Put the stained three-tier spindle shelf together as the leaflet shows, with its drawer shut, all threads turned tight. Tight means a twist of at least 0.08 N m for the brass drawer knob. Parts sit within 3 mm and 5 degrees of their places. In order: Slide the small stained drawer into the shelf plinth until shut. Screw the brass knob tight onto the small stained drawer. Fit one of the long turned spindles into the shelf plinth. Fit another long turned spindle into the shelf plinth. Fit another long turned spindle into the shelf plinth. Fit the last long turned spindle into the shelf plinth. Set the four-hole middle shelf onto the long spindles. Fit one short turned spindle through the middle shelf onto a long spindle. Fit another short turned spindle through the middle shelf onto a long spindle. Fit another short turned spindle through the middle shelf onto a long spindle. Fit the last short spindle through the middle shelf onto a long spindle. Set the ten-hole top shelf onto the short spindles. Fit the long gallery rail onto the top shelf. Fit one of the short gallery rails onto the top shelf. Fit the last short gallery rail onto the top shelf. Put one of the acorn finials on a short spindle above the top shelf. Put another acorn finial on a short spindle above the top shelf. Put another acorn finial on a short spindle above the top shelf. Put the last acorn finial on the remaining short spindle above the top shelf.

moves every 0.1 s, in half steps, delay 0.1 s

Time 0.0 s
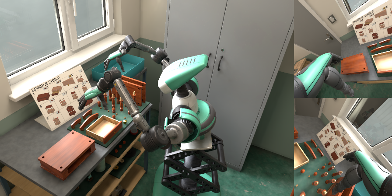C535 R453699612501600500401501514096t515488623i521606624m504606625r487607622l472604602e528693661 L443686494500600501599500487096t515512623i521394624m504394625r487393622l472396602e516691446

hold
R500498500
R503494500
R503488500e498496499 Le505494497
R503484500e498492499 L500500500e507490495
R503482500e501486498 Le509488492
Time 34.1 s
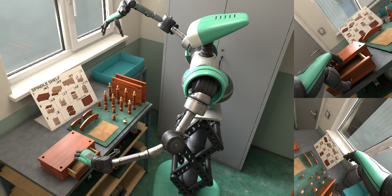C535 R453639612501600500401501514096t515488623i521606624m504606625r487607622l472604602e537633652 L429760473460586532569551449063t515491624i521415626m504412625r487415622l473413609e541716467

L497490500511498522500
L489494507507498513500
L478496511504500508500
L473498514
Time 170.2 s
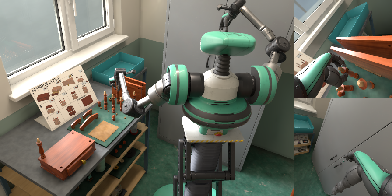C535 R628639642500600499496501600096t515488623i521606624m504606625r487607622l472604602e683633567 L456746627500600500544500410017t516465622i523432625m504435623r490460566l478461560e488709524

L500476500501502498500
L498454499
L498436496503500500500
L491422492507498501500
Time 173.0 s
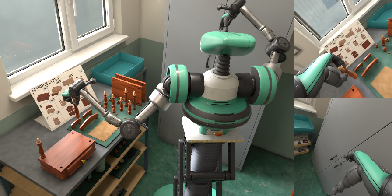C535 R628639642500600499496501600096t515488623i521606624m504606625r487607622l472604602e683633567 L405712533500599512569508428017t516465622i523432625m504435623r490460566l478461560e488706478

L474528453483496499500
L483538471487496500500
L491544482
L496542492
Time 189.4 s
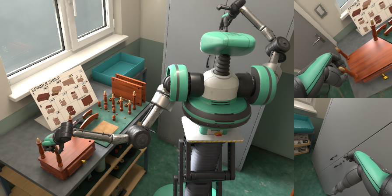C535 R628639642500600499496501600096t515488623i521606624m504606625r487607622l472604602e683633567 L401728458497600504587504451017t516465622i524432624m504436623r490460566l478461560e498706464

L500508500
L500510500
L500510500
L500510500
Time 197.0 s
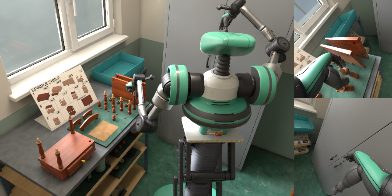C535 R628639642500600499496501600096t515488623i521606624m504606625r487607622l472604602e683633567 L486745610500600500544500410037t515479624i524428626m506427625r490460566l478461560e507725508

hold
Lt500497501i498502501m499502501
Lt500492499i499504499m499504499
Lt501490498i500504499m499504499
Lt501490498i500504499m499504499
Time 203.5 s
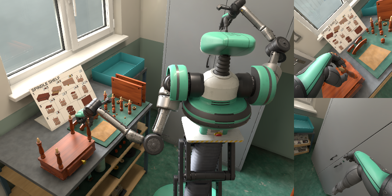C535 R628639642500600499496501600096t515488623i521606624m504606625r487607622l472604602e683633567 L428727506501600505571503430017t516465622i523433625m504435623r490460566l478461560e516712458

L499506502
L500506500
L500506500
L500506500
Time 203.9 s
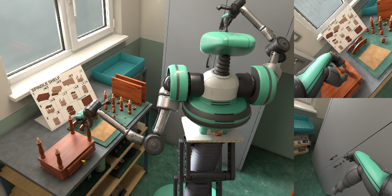C535 R628639642500600499496501600096t515488623i521606624m504606625r487607622l472604602e683633567 L428728506501600505571503430017t516465622i523433625m504435623r490460566l478461560e516712458

L500508500
L500510500
L500510500
L500510500
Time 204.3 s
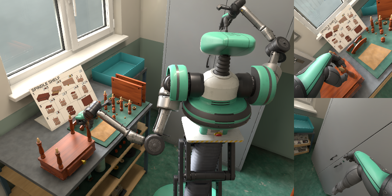C535 R628639642500600499496501600096t515488623i521606624m504606625r487607622l472604602e683633567 L428730506501600505571503430017t516465622i523433625m504435623r490460566l478461560e517712459

L500508500
L500508500
L500506500
L500498500
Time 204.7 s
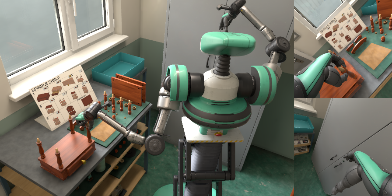C535 R628639642500600499496501600096t515488623i521606624m504606625r487607622l472604602e683633567 L428731506500600505571503430017t516465622i523433625m504435623r490460566l478461560e517713459

hold
hold
hold
hold
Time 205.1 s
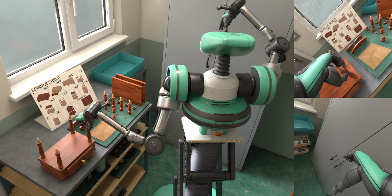C535 R628639642500600499496501600096t515488623i521606624m504606625r487607622l472604602e683633567 L428731506501600505571503430017t516466622i523433625m504435623r490460566l478461560e517713459

hold
Lt500495498i500503499m500502499
L500498500t500499500i500501500m500501500
Lt500501500i500499500m500499500
L500494500t500501500i500498500
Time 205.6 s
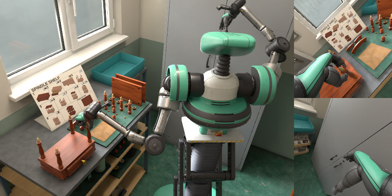C535 R628639642500600499496501600096t515488623i521606624m504606625r487607622l472604602e683633567 L428731506501600505571503430018t516466622i523433625m504435623r490460566l478461560e517713459

L501488498t500502500i500498500m500498500
L501478498t500502500i500497500m500497500
L500460500t500508501i500495500m500494501
L500444500t500510501m501494501
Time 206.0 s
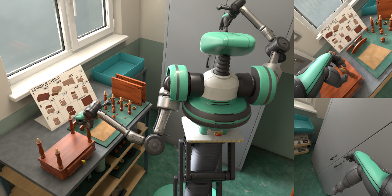C535 R628639642500600499496501600096t515488623i521606624m504606625r487607622l472604602e683633567 L428729506501600505571503430023t516468623i523430625m504432623r490460566l478461560e516712458

L500434500t500509501m502496501
L500436500t500506501m502498501
L500452500m501499501
L500470500t500502500
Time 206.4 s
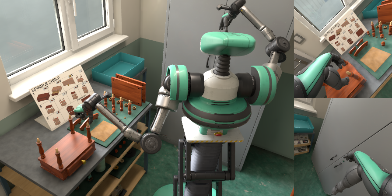C535 R628639642500600499496501600096t515488623i521606624m504606625r487607622l472604602e683633567 L428715506500600505571503430039t515479624i523426625m506426625r490460566l478461560e510708457

L500486500m500499500
Lt500501500
hold
hold
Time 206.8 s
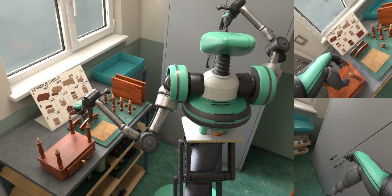C535 R628639642500600499496501600096t515488623i521606624m504606625r487607622l472604602e683633567 L428712506501600505571503430041t515481624i523426625m506425625r490460566l478461560e509707457

Lt500501500i500498501
Lt500507501i500490502m500495501r500501505l501501501
Lt500518502i499480502m500485502r499498527l502504512
Lt500525500i498478500m499476501r497473550l499490538
Lt500523497i498481497m498476499r497439547l493457546
Li498489497m498484498r499441525l491437527
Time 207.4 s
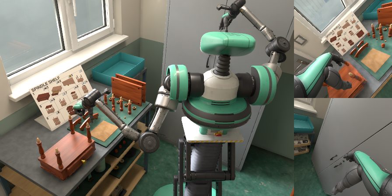C535 R628639642500600499496501600096t515488623i521606624m504606625r487607622l472604602e683633567 L428712506501600505571503430085t515503625i522402627m505405627r488447609l479459590e509707457

Lr500467505l495451504
Li500497499r500486498l499475493
Lr500492499l500490495
hold
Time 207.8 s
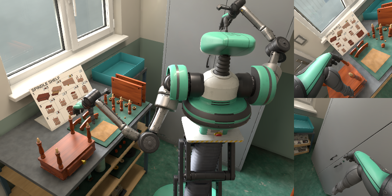C535 R628639642500600499496501600096t515488623i521606624m504606625r487607622l472604602e683633567 L428712506501600505571503430096t515512623i521394624m504394625r488399623l472400605e509707457

hold
hold
hold
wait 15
L504500508500502500500t500492502i500502501m500503500r500503500l500502501
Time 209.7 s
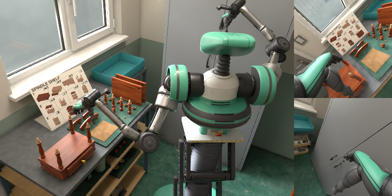C535 R628639642500600499496501600096t515488623i521606624m504606625r487607622l472604602e683633567 L428712506501600505571503430096t515512623i521394624m504394625r488393622l472397603e509707457

L507504521502506501500t500486502i500507501m500508500r500508500l500507503
L513510541506510502500t500483501i500511501m500512500r500512500l500510505
L521514560509514502500t500488500i500513500m500512500r500511500l500511504
L529518582510518503500t500489500i500511500m500512500r500511500l500512502
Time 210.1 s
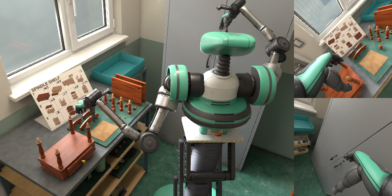C535 R628639642500600499496501600096t515488623i521606624m504606625r487607622l472604602e683633567 L431714514500600508567506426074t515495624i521407625m504406625r488405622l472409609e510709459

L534522594512522504500t500488500i500512500m500512500r500511500l500511501
L535524603513524506500t500486500i500512500m500512500r500511500l500511500
L535524603513524506500t500489500i500512500m500512500r500512500l500510500
L534522604512524504500t500491500i500512500m500512500r500512500l500508500
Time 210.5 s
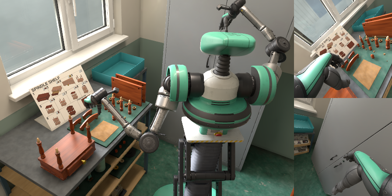C535 R628639642500600499496501600096t515488623i521606624m504606625r487607622l472604602e683633567 L438719535499599517553515417044t515480625i521422625m504421625r488419622l472425610e511714464

L534520604513526503500t500501500i500501500m500501500r500508500l500501500
L530516606512526502500t500496499i500503500m500501500r500507500l500501500
L524514607512526502500t500498500i500505500m500505500r500504500l500502500
L520512609510528500500t500497500i500506500m500505500r500503500
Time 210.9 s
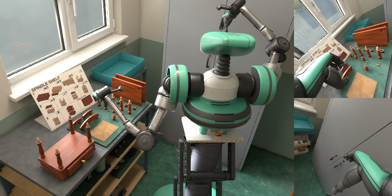C535 R628639642500600499496501600096t515488623i521606624m504606625r487607622l472604602e683633567 L444722554500597523539521410036t515477624i521427626m504426625r488429622l472427610e509717470

L518508609509530502500m500505500
L514504611507530501500t500496499i500503499m500501499
L511500611506530499500t500499500i500501500m500501500
L508496612504530498500i500499500
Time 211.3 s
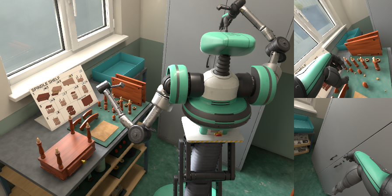C535 R628639642500600499496501600096t515488623i521606624m504606625r487607622l472604602e683633567 L448724577506596528519526405027t515473624i521433625m504431625r488431622l472429610e499717480

L508494612503532500500i500499500
L513492608500532500500t500501500
L519490605497532503500
L524488598495530506500
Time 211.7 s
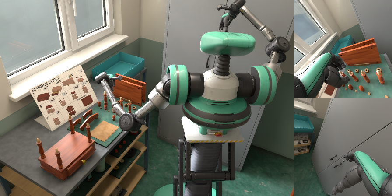C535 R628639642500600499496501600096t515488623i521606624m504606625r487607622l472604602e683633567 L452723602513596525494526404028t515475624i521432625m504431625r488431622l472429610e484709500

L529484595492530507500
L535482590490530510500
L539482585487530513500
L541486579486528514500
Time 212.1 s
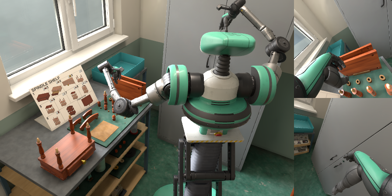C535 R628639642500600499496501600096t515488623i521606624m504606625r487607622l472604602e683633567 L459720621511598514472517406028t515475624i521432625m504431625r488431622l472429610e477699519

L542490572484526513500
L539502560484522513500
L532516549488518511500
L525530536492514509500
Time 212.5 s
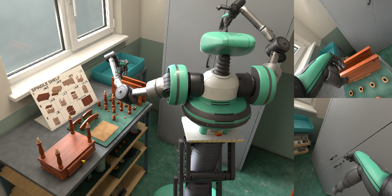C535 R628639643500600499496501600096t515488623i521606624m504606625r487607622l472604602e683633567 L467721633503600502455503411028t515475624i521432625m504431625r488431622l472429610e480692536

L518536525495510506500
L510534513
L503526505
hold
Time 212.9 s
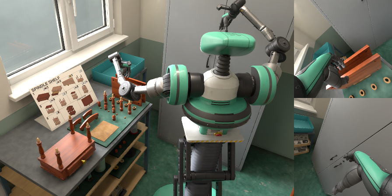C535 R628639642500600499496501600096t515488623i521606624m504606625r487607622l472604602e683633567 L470727637501600500451500413028t515475624i521432625m504431625r488431622l472429610e483692540

hold
L500498500
hold
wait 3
L501508498
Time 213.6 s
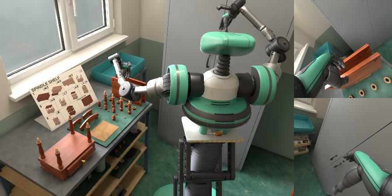C535 R628639642500600499496501600096t515488623i521606624m504606625r487607622l472604602e683633567 L470728637500600500452500413028t515475624i521432625m504431625r488431622l472429610e483693540

L501520498
L503536500
L503546500
L503556500
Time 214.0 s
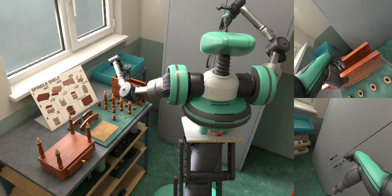C535 R628639642500600499496501600096t515488623i521606624m504606625r487607622l472604602e683633567 L470735637501600500452500413028t515475624i521432625m504431625r488431622l472429610e484695540

L502558501
L500556500
L501552498
L501540498
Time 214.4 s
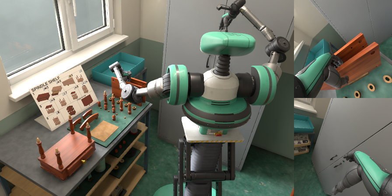C535 R628639642500600499496501600096t515488623i521606624m504606625r487607622l472604602e683633567 L470746637501600500452500413028t515475624i521432625m504432625r488431622l472429610e487698540

L500526500
L502512501
L502504501
hold
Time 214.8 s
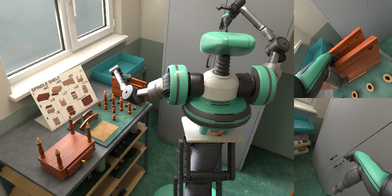C535 R628639642500600499496501600096t515488623i521606624m504606625r487607622l472604602e683633567 L470750637501600500452500413028t515475624i521432625m504432625r488431622l472429610e487699540

hold
Lt500496500i500504500m500505500r500506500l500505500
hold
Lt500496500i500504500m500505500r500506500l500506500
Lt500496500i500504500m500505500r500506500l500506499
Lt500496500i500504500m500505500r500506500l500506500
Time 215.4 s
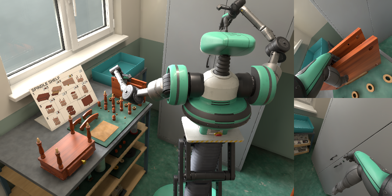C535 R628639642500600499496501600096t515488623i521606624m504606625r487607622l472604602e683633567 L470750637500600500452500413019t515471624i521436625m504438625r488437622l472436610e487699540

Lt500496500i500504500m500505500r500506500l501506500
Lt500496500i500504500m500505500r500506499l501505500
Lt500501500i500504500m500500499r500501499l500506500
Li500504500m500499499l500505500
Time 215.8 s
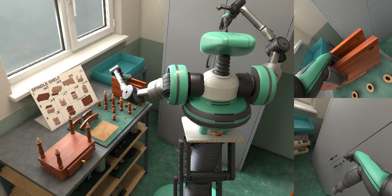C535 R628639642500600499496501600096t515488623i521606624m504606625r487607622l472604602e683633567 L470750637500600500451500413012t515469625i521441625m504442626r487443622l473442609e487699540

Li500505500l500501500
Li500505500
Lt500491498i500503499m500501500l500500499
Lt502476492i499510495m500505498r500502499l500502499
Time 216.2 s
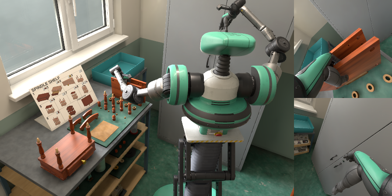C535 R628639642500600499496501600096t515488623i521606624m504606625r487607622l472604602e683633567 L470750637500600500451500413013t515471625i521445626m504442625r488443621l472445609e487699540

Lt504464484i498517491m500508496r500504499
Lt505462481i498521489m501508496l501502499
Lr501504499l502503499
Lt505463482i502522490m501508496r501505498
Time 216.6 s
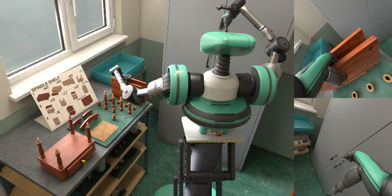C535 R628639642500600499496501600096t515488623i521606624m504606625r487607622l472604602e683633567 L470750637500600500451500413008t515467624i518444625m504444624r487444621l472445609e487699540

Ll501503499
hold
hold
Lt499486497i502508497
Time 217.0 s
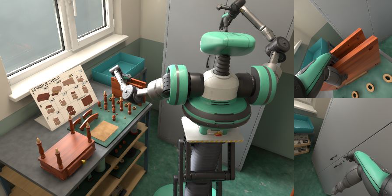C535 R628639642500600499496501600096t515488623i521606624m504606625r487607622l472604602e683633567 L470750637500600500451500413008t515467624i519444625m505444624r488444621l472445609e487699540

Lt500480495i502509496
Lm500508497
Lm500506497r500503499l500501500
Lt501479494
hold
Lt501480495i500509496m500507497l501502499
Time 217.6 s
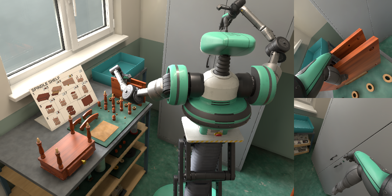C535 R628639642500600499496501600096t515488623i521606624m504606625r487607622l472604602e683633567 L470750637500600500451500413009t515468626i522445625m504444624r487444621l472445609e487698540

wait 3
L500490500
L500478500
L499456502
L499436502502498501500
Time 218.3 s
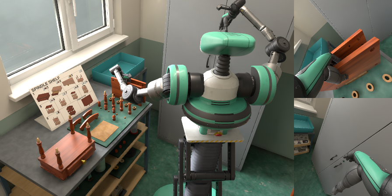C535 R628639643500600499496501600096t515488623i521606624m504606625r487607622l472604602e683633567 L470748636500600499451499413009t515469626i523445624m504445624r487445621l473446609e487698540

L497416497503496500500
L495412491504496501500
L486416479510492503500t500480495
L475426467517488504500t500481495i499509496
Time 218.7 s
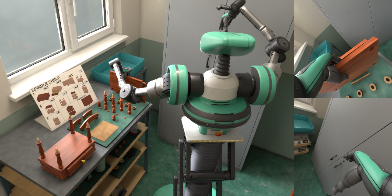C535 R628639643500600499496501600096t515488623i521606624m504606625r487607622l472604602e683633567 L469732636499600502453501412009t515469626i523444625m504445624r487446621l473447608e482696536

L462434454523484503500
L456438446529482505500t500481495
L455442441531480507500i499509496e486518406
L458444441531480507500t500481496e499526415
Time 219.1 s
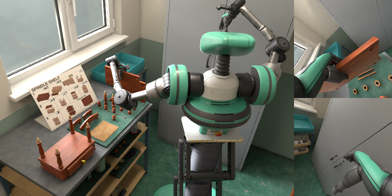C535 R628639643500600499496501600096t515488623i521606624m504606625r487607622l472604602e682633567 L461719627494598520464516408009t515469627i524445624m504445624r487446621l473447608e477698518

L456446439531480507500
L455448438531478507500
L456452434529478508500
L458458428529480508500
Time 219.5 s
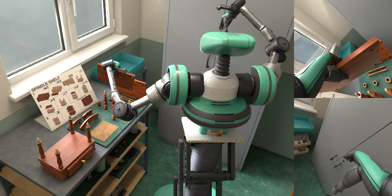C535 R628639643500600499496501600096t515488623i521606624m504606625r487607622l472604602e683633567 L451708616486591540477536410009t516469627i526445624m504445624r487446621l473447608e480705502

L457466419529480508500
L459472413528480507500
L463478406525480507500
L465482403525480507500
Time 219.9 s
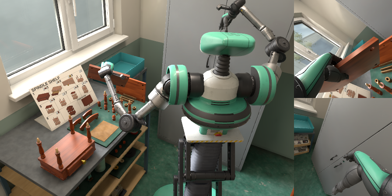C535 R628639642500600499496501600096t515488623i521606624m504606625r487607622l472604602e682633567 L443701602476581553486551415009t516469627i526445624m504446624r487446621l473447608e488713493

L467488397527480508500
L468492392527480508500
L468496392525480507500
L468496392526482506500
